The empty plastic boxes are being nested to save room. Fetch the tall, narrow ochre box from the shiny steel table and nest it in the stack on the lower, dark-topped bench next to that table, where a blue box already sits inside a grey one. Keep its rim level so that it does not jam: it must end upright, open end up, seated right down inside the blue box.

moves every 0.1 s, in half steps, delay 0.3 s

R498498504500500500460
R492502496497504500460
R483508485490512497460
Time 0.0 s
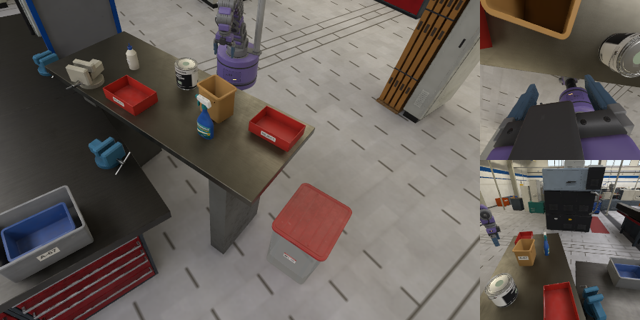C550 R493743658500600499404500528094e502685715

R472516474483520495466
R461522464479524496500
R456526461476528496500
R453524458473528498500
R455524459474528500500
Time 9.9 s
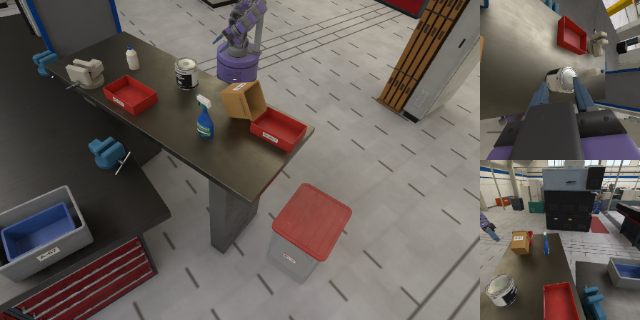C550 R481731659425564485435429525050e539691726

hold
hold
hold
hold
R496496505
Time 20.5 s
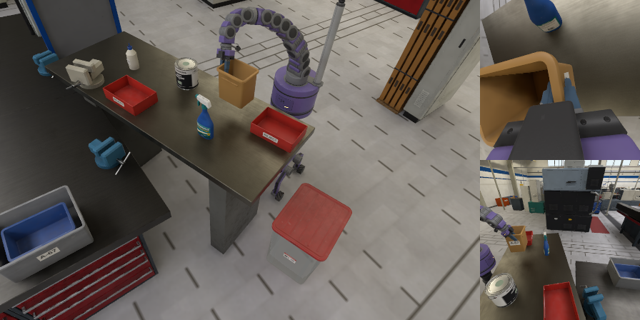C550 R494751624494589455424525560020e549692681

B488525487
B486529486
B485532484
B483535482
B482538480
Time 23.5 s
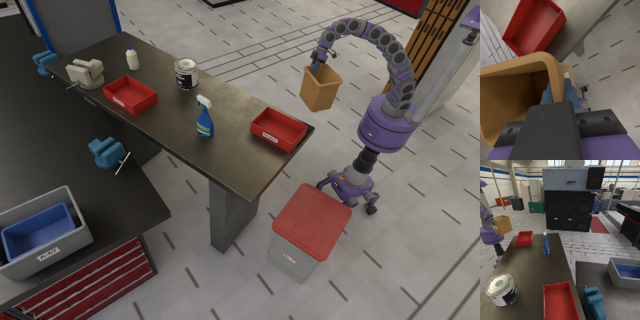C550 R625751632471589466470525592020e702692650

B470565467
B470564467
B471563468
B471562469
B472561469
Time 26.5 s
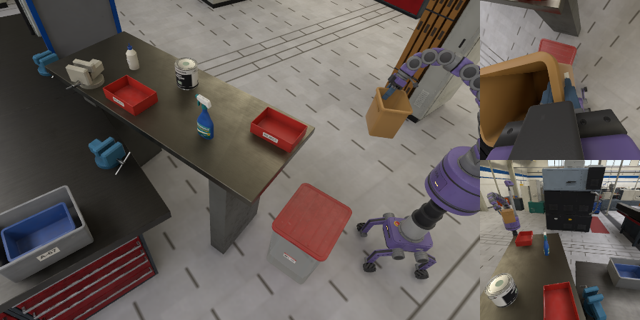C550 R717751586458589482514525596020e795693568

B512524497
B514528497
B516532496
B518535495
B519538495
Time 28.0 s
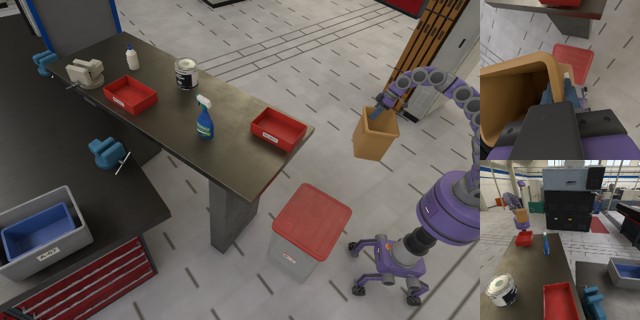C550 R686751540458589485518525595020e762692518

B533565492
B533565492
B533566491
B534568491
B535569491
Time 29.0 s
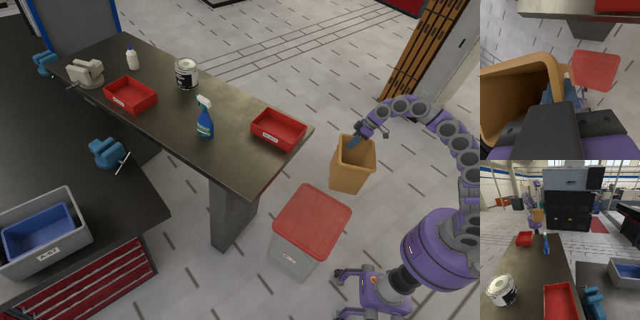C550 R642751487457589487524525594020e718692460

B533565492
B532563492
B531561492
B530560493
B529558493
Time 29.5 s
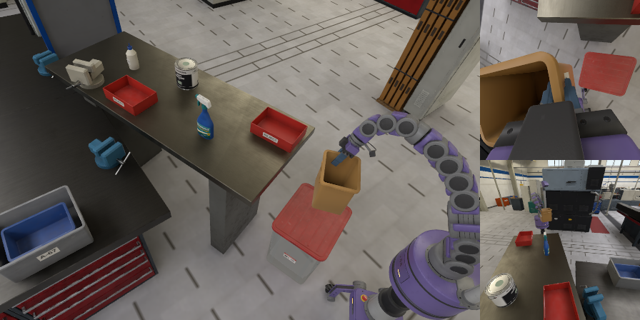C550 R619751460456589489527525593020e694693431

B528556493
B527553493
B525550494
B524548494
B522544494
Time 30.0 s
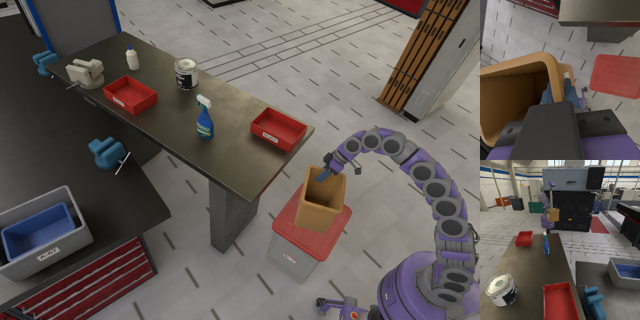C550 R598751437456589490530525592020e672693407

B520541495
B519538495
B517534496
B516531496
B514527497
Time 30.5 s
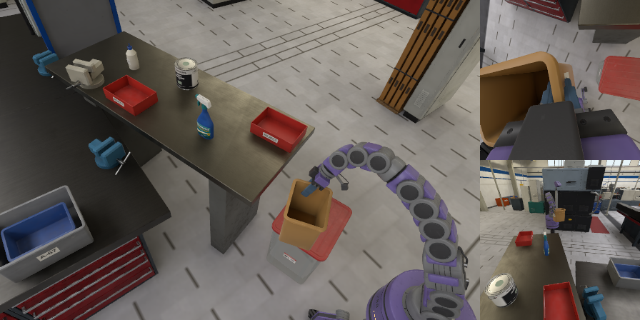C550 R581751419456589491532525591020e654693387

B512524497
B509520497
B507515498
B506511499
B504507499
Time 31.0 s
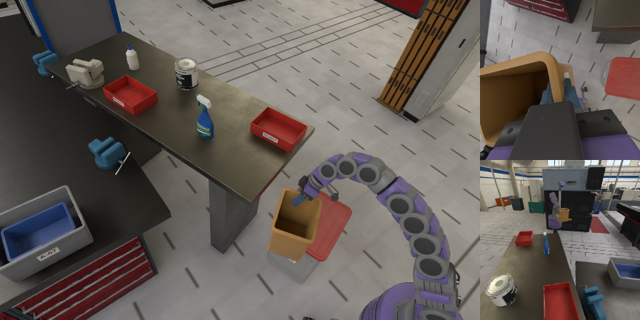C550 R569751408456589492533525591020e642693375

hold
hold
hold
hold
hold
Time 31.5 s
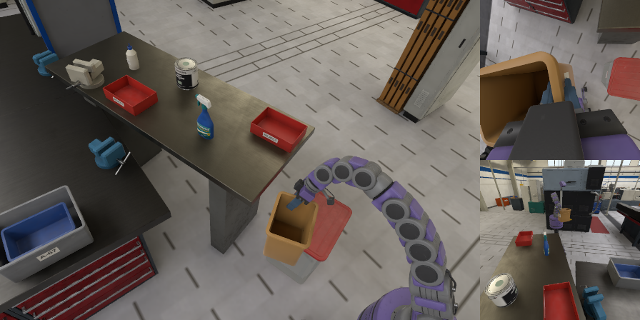C550 R566751404456589492534525591020e638693372

hold
hold
hold
B504501500
B509502500
B513502500
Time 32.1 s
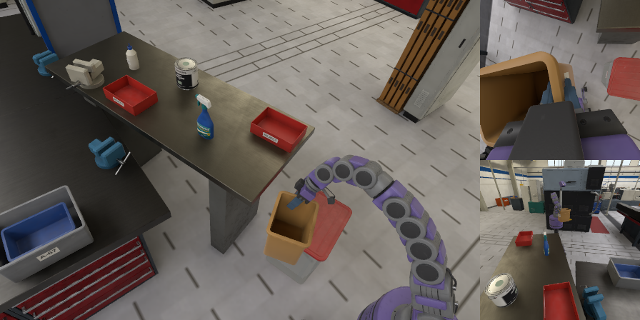C550 R566751405456589492533525591020e638693372

B518503500
B523504500
B527506500
B532507500
B536507500
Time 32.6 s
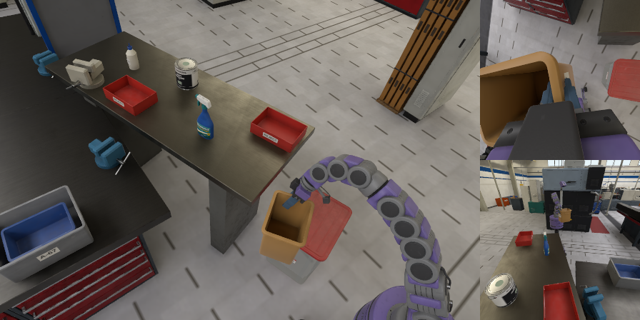C550 R561751406456589492533525591020e633693372

B540507500
B544509500
R502494499 B548510500
B552510500
B554510500
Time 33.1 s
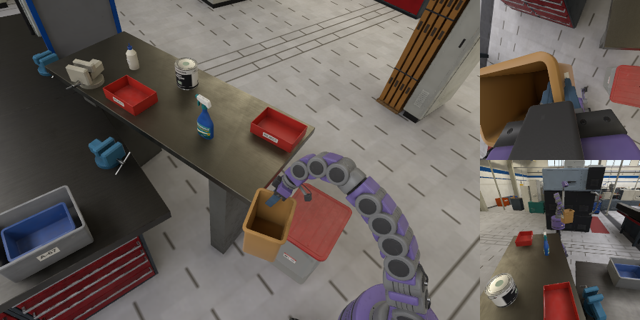C550 R543751408456589492533525591020e615693375

B558511499
B561512499
B563513500
B566514500
B568514500
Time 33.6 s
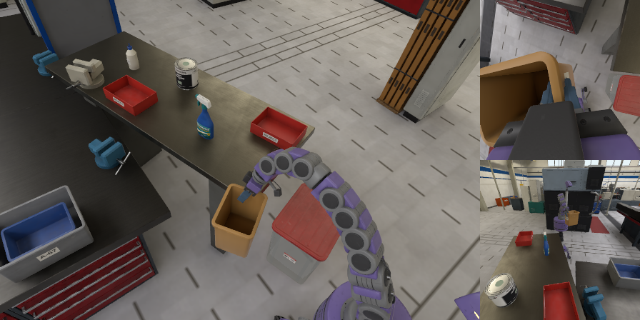C550 R515751412456589492534525591020e586693379

B570514500
B572514500
B572514500
B573514500
B574515500
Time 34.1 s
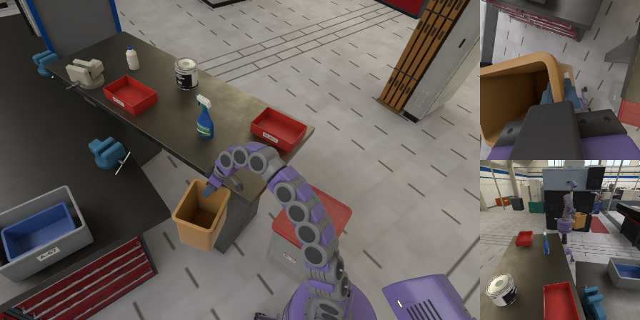C550 R478751417456589492534525591020e550693383

B575515500
B575515500
B573515499
B574515499
B573514500
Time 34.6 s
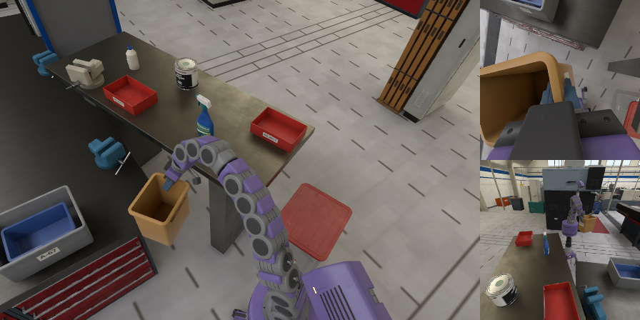C550 R438751422456589492534525591020e510693389

B571514500
B570514500
B568514500
B566513500
B564513500
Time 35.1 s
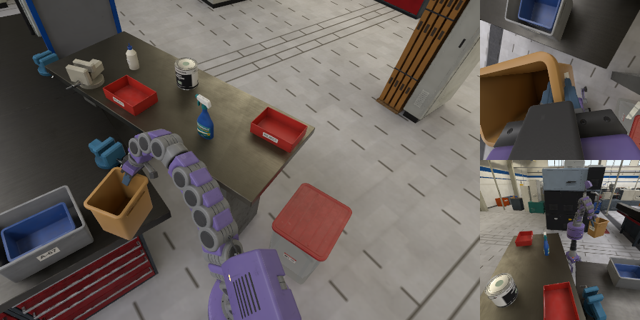C550 R398751428456589492534525591020e470693394

B560512500
B559511500
B556511500
B551510500
B548510500
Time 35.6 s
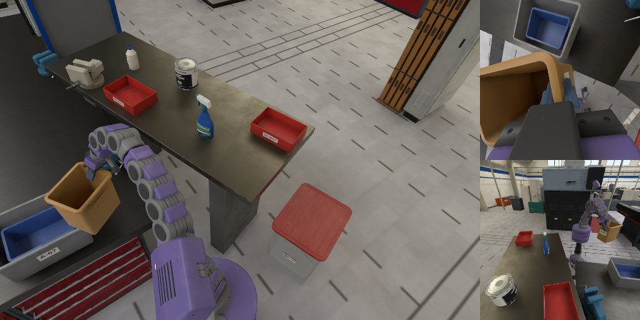C550 R363751432456589492534525591020e435693398

B544509500
B541508499
B536507500
B532506500
B528505500
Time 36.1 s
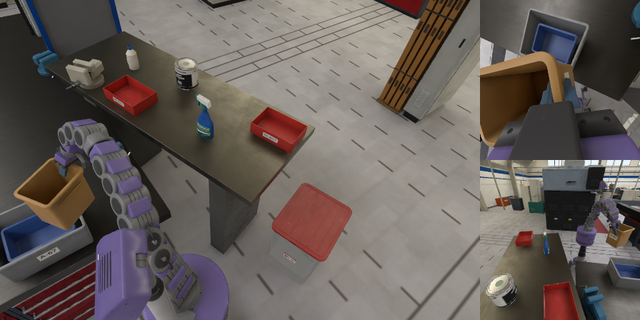C550 R335751436456589492534525591020e407693402

B524505500
B518504500
B514503500
B509502500
B504501500
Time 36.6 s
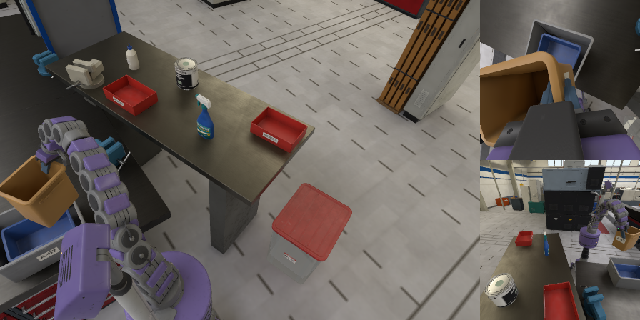C550 R318751439456589492534525591020e391693405

hold
hold
hold
hold
hold
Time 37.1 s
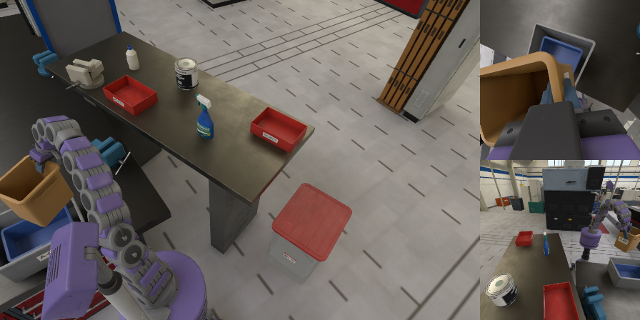C550 R314751439456589492534525591020e386693405

hold
R488512497498510501500
R471532498498520501500
R458548494496528499500
R448556493494532498500
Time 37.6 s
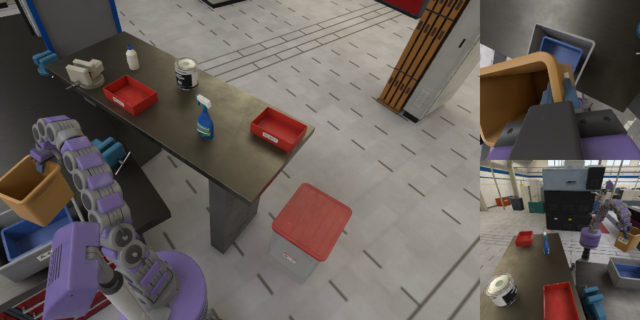C550 R314752439455589492535525590020e386693405

R442562494496536501500
R441566487496536501500
R442568483496536501500
R442564483496534501500
R452566486496528501500
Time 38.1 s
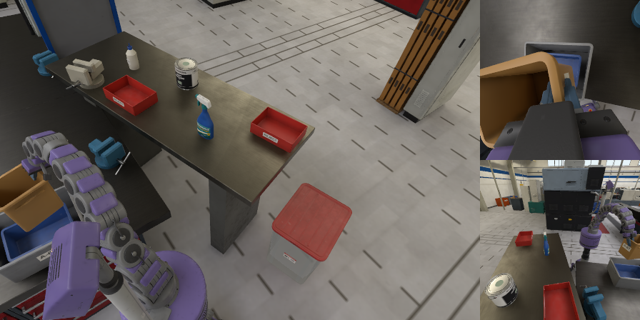C550 R300768440455589507560525576020e377697401

R468568487496520501500
R486562490
R500546492
R504520495
hold
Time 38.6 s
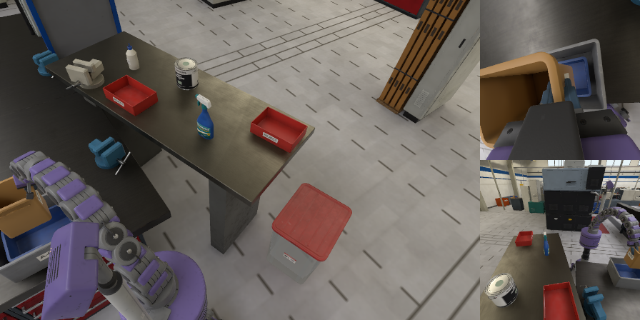C550 R287787437459589518578524557020e361708396

R503494497
hold
R503494497499502504500
hold
R505504497
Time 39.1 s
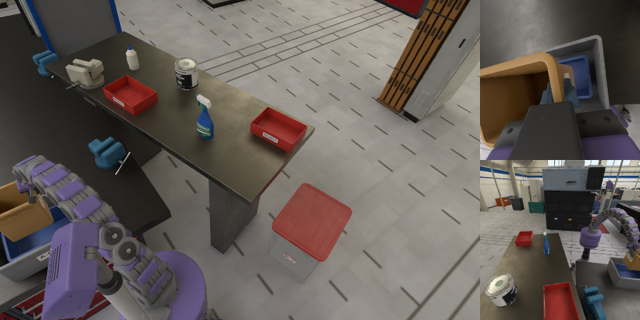C550 R287792437459590517578525558020e359711397

R500526500
R500550500
R500570500498498501500
R503584497
R503590497
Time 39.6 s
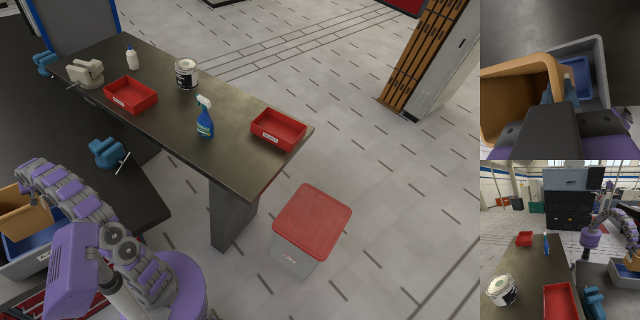C550 R286797438458589519578525557020e358713397

R504590495
R503590497
R506584495
R506576495
R506560495
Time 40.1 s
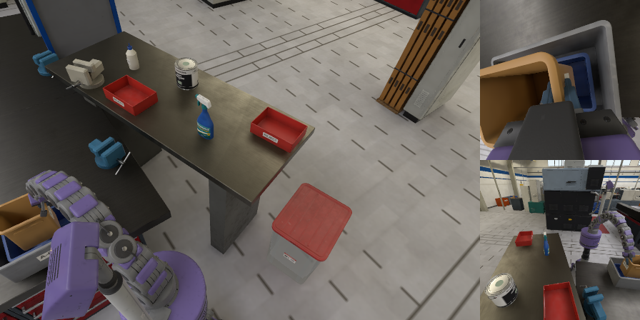C550 R286821438458589519578525557020e353727401

R506546495
R506536495
R504524495
R504512495
hold
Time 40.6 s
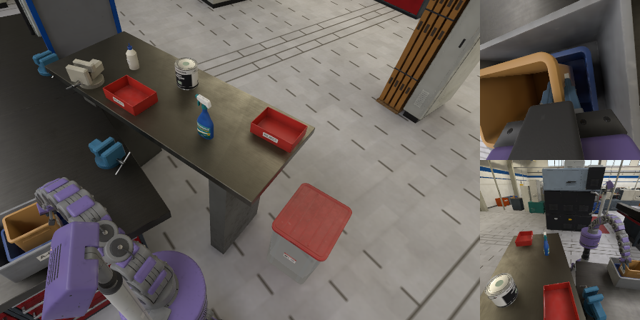C550 R286840438459589518578524557020e349740404

R503500497
hold
hold
R501502498500500500530
hold
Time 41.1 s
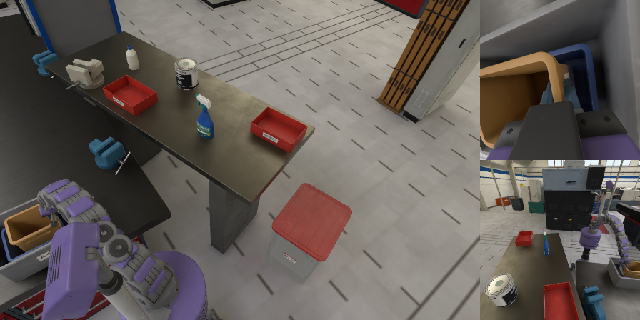C550 R286843438458589518578525558020e348743405

hold
hold
hold
hold
R507486496
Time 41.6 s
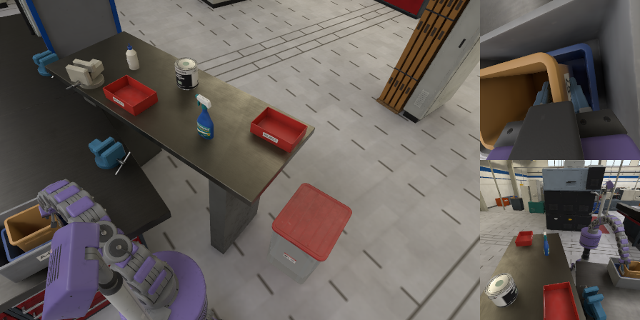C550 R286844438458589518578525558042e348744405

R516468494
R526446491
R531432488
R536422483499500498540
R538418484499500498540
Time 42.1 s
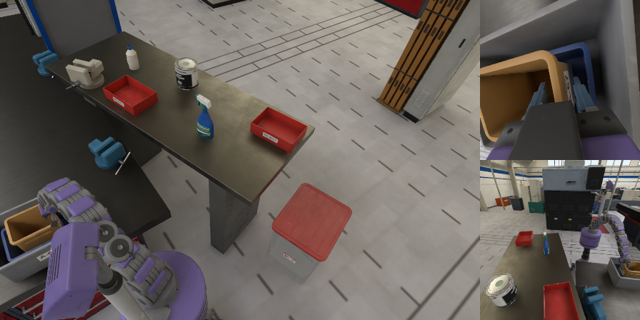C550 R288839437458589518578525558050e350741405

R540414484500500500539
R542408483
R543416481
R533430487499500498500
R519452493
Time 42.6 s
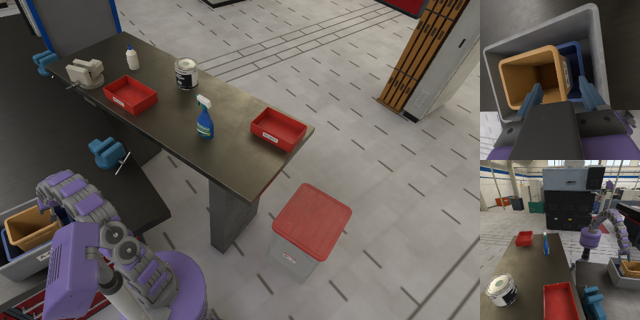C550 R298818433457589519578525558077e360723400

R507478496
hold
hold
R502498499
hold
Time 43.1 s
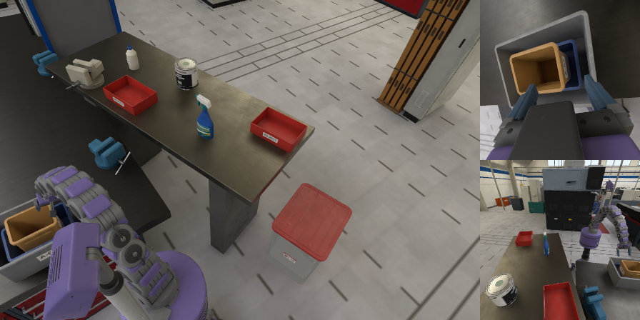C550 R304806430458589518578525557094e369711395

hold
R501496496
R499496496
hold
hold
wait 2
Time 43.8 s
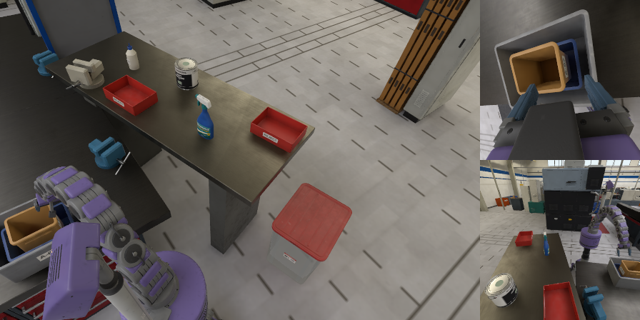C550 R303806430458589518578525557094e368711395

hold
hold
hold
hold
hold
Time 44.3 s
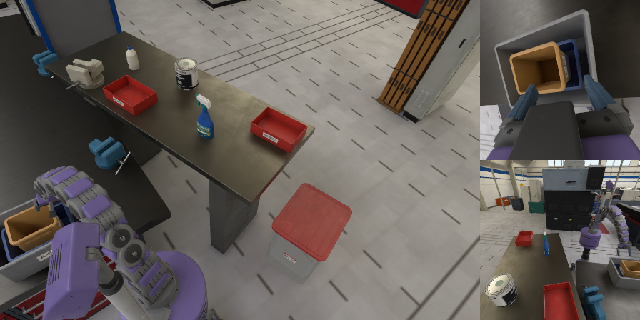C550 R303806430458589518578525557094e368711395

hold
hold
hold
hold
hold
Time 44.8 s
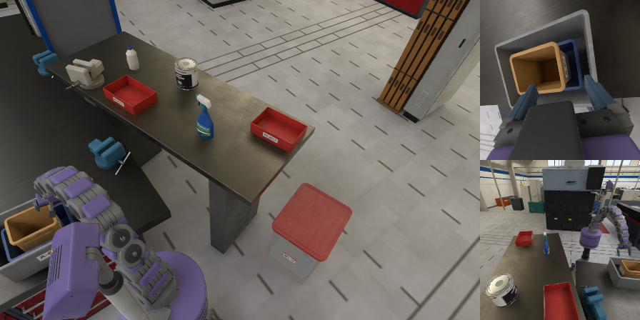C550 R303806430458589518578525557094e368711395

done
